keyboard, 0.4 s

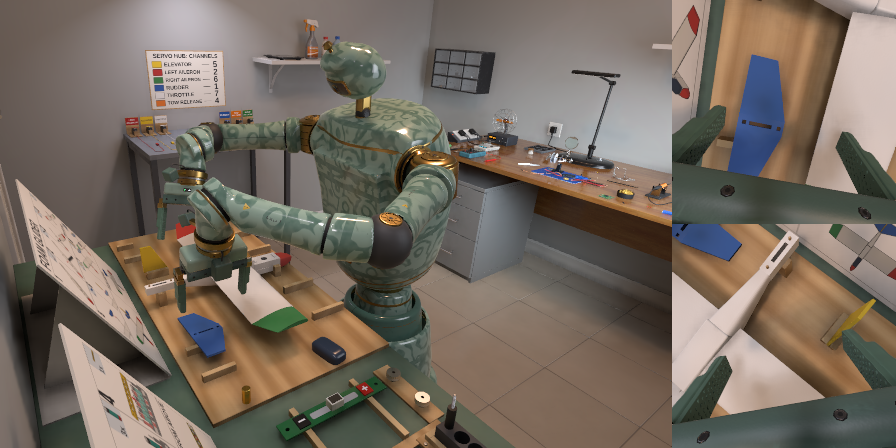R -328 459 962, -4 90 -43, -100 -2 6, 110. L -216 483 752, -13 97 19, 81 -1 58, 110. Base. Camera 569, 2 39 92, 100 -4 0

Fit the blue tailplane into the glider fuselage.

R> a43 r13 s9 i3 e28 L> a5 f14 s24 k3 l2
